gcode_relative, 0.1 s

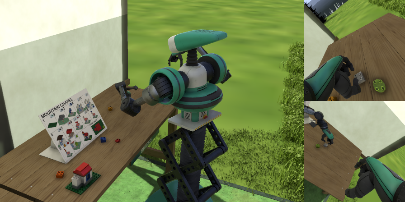R 441 -349 1093, 0 0 -100, 92 39 0, 49, tips 15 3 124, 15 91 125, 7 44 74, -10 40 66, -22 39 59. L 583 -9 824, -8 -6 -100, -61 79 0, 13, tips 17 -27 106, 18 -67 107, 7 -43 74, -10 -40 66, -21 -39 59. Base. Camera -912 1282 1798, 63 -65 -43, -71 -71 3

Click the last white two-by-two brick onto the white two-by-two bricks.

T1 G91 G1 X0.0 Y0.0 Z0.0 A0.0 B0.0 C0.0 S48.9
T2 G91 G1 X-0.8 Y0.3 Z-6.1
